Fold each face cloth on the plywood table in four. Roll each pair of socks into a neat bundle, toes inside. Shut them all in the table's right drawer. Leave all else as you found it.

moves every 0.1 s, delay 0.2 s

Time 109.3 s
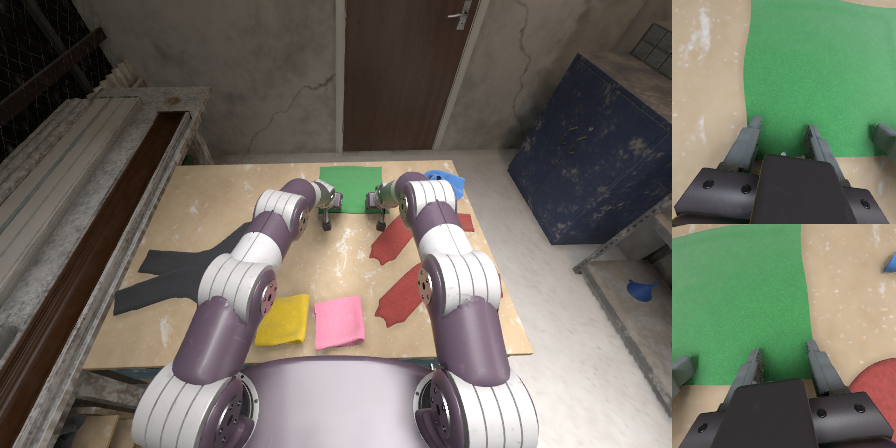C552 R537691423496582558600500507056e542597337 L497690423510582557598500482056e474603336 E500552

hold
L500503498499500500497
hold
hold
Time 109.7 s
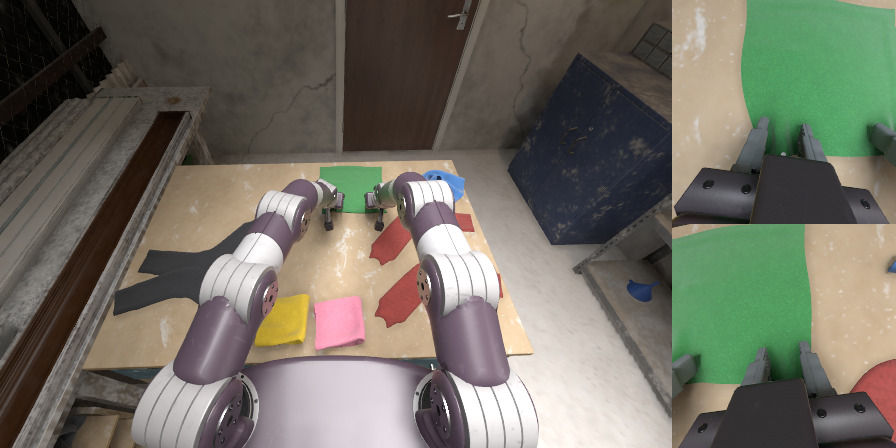C552 R536691423496582558600499507039e541597337 L498690423510582557598500482040e475603335 E500552

hold
R496502498499501501490 L502503498500500500490
R494502498499501501490 L505503498500500500490
R495502498500500500490 L504503498499500500495
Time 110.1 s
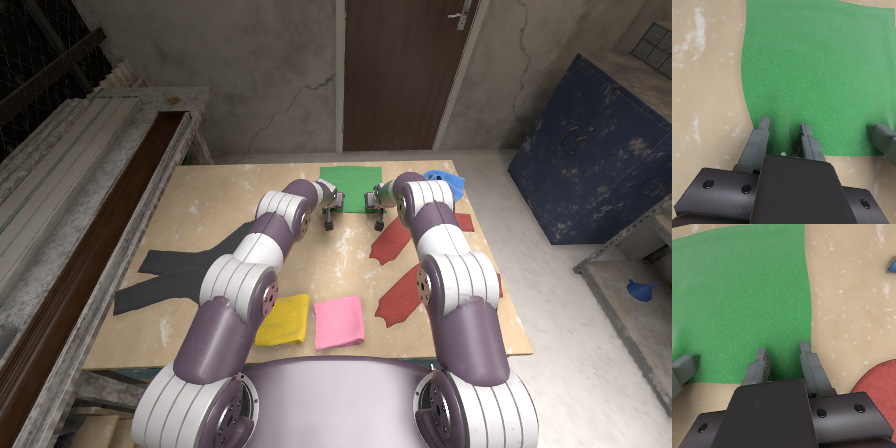C552 R535691423496582558600500507039e541597337 L498690423510582557598500482037e475603335 E500552

hold
R498502498499500500497
L500503497500500500497
hold
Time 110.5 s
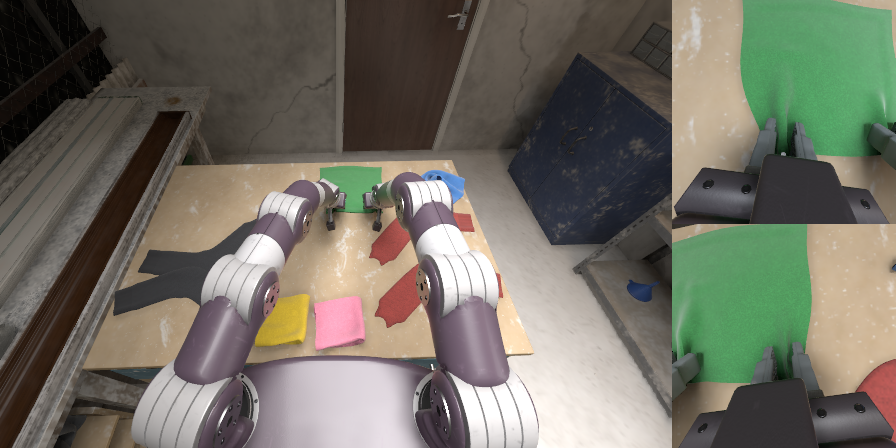C552 R534691423496581558600500506023e540597337 L500690423510582557598500482023e476604335 E500552

hold
hold
R496502498500500500490 L503503498499500500490
R494502498500500500490 L505503498499500500490
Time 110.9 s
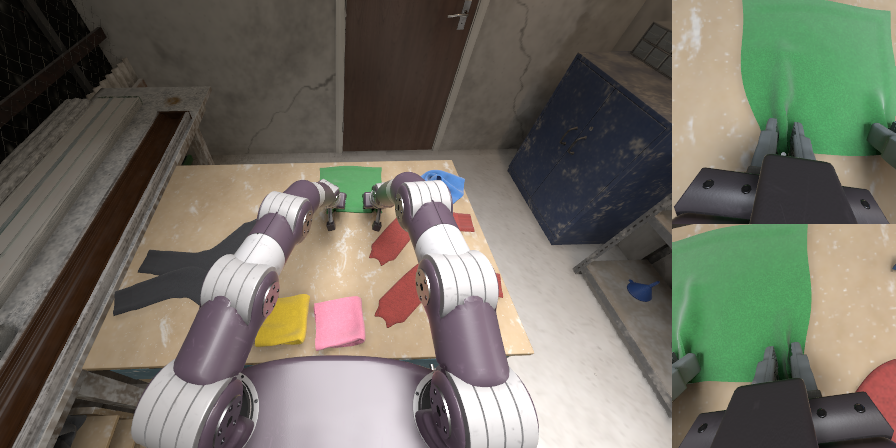C552 R534691423496582557600500506020e540597337 L500690423510581557598500482020e476604335 E500552

R496502499499500500494 L504503498499500500495
R498502499499500500494 L502503497499500500495
hold
hold
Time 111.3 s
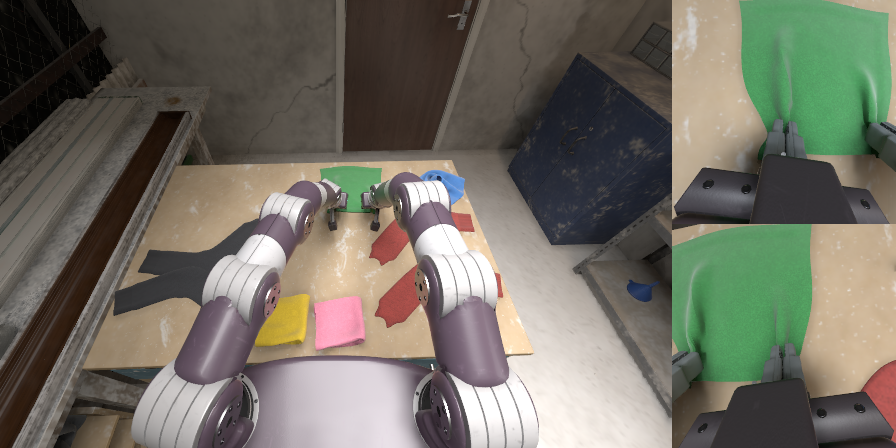C552 R532690423496582558600500506006e539597337 L501690423510582557598500483006e477605335 E500552

hold
R499502498500500500490 L500503498500500500490
hold
R499503498499500500500
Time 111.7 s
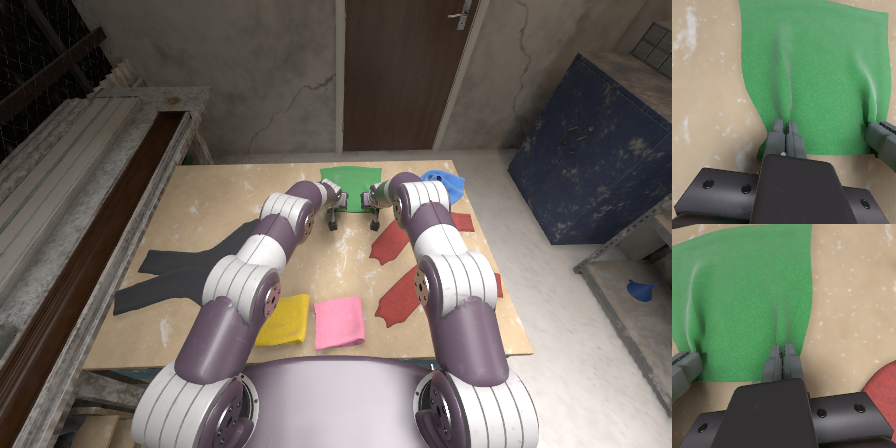C552 R532690423496582558600500506005e539597337 L501690423510582557598500483005e477604335 E500552

hold
hold
R499495497 L499496496498501500500
R498487495498500500500 L498488494
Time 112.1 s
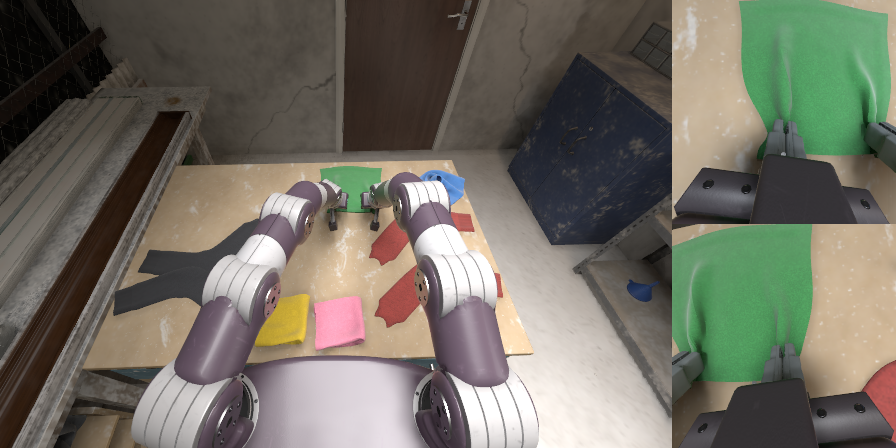C552 R532690423496582558600500506005e539597337 L501690423510581557598500483005e477605335 E500552

R496477493497500500500 L496477493498500500500
R494469490497500500500 L494469490497500501500
R492466489496500499500 L492467489496500501500
R491468490496500499500 L491468490496500501500
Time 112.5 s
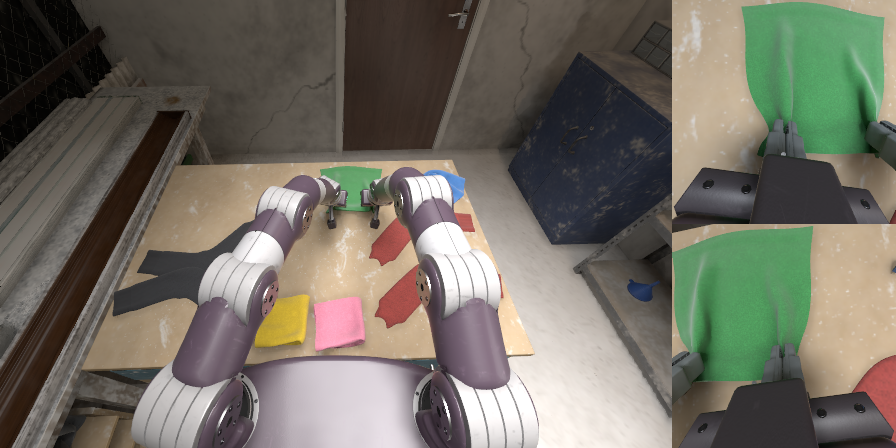C552 R531685421496583556600500506005e539592334 L500685421510583555598500482005e476598333 E500552

R489470490496500500500 L488469490496500501500
R486469490497500500500 L485470490497500501500
R483469490497500499500 L483470490497500500500
R481470489497500499500 L481471489496500500500
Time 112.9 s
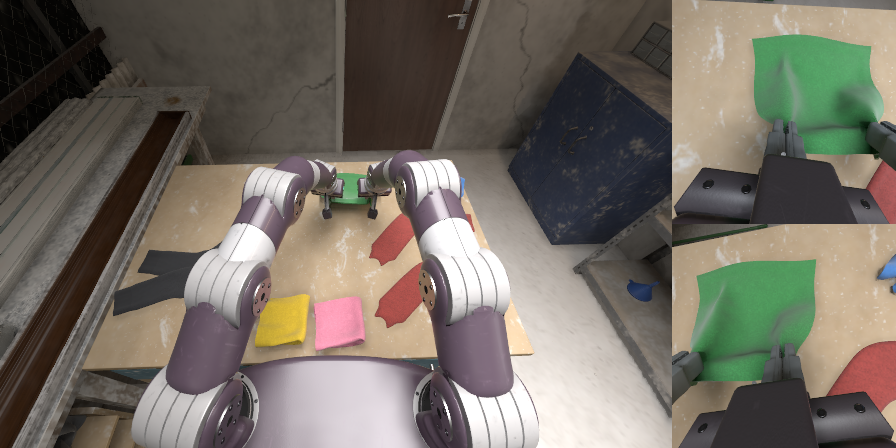C552 R528672417497586551600500506005e537580331 L497672417509586551598500482005e474585331 E500552

R479472489497500500500 L479472489496500501500
R478475489496500500500 L478474489496500501500
R476478488496500500500 L476477488496499501500
R474479487496500500500 L473480487496499501500
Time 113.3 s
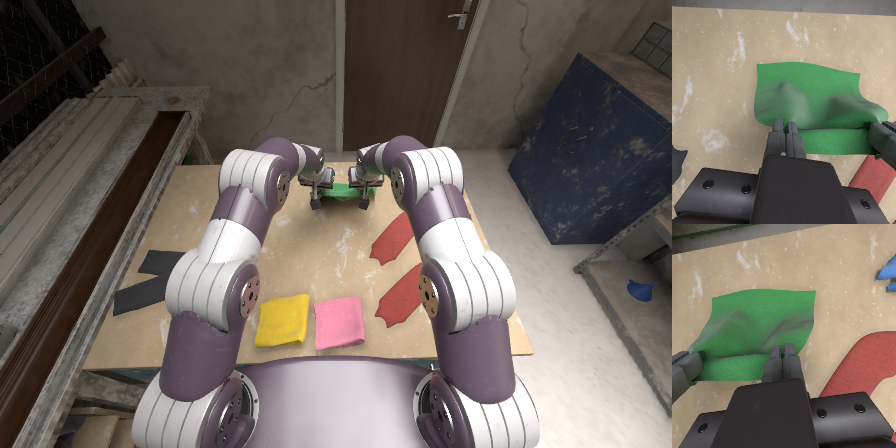C552 R520659413497588548600500506005e533572327 L489660413509588547598500482005e469573328 E500552

R470481486496499499500 L469481486496500501500
R468483486496499499500 L467483486496500501500
R473487485496500500500 L472488485496500501500
R480492483496500500500 L480493483496500501500
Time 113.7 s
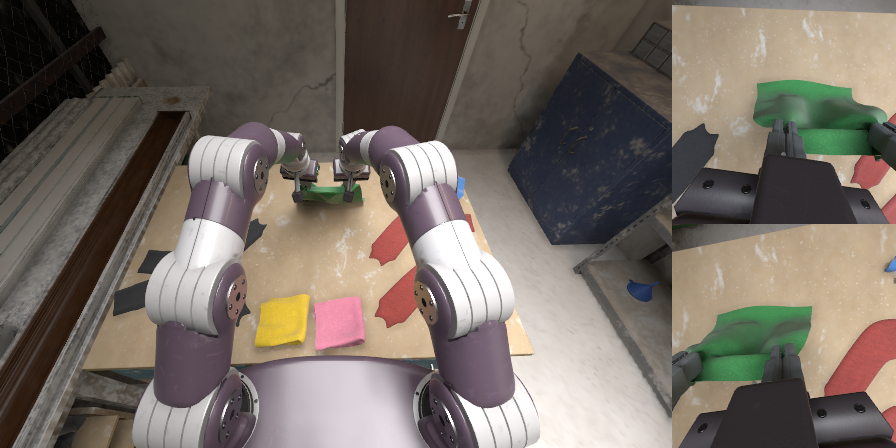C552 R508651408497590543600500506005e527567323 L477651408508590543598500482005e463564323 E500552

R489503480495500500500 L489503479495500501500
R495514476494500500500 L495513476494500501500
R498523474494500500500 L498522474494500502500
R499526472494500499500 L498527473494500502500
